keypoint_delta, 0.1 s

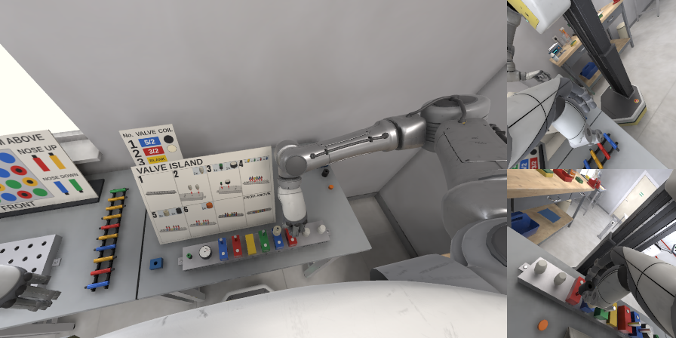R 123 633 242, -3 100 -2, 15 -2 -99, 17, tips 16 34 134, 26 68 135, 7 67 135, -11 47 60. L -492 551 39, 0 100 0, -98 0 18, 45, tips 14 -20 134, 26 -81 136, 6 -81 135, -11 -44 71. Base. Head -11 54. Camera 753, 0 81 58, 100 0 0

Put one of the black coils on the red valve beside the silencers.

R500513500502499485497499515t499514496i499493498m500493497r500500500 L500500500501500500501500500t500501500i500500500m500499500r500500500 B500500500 E500500
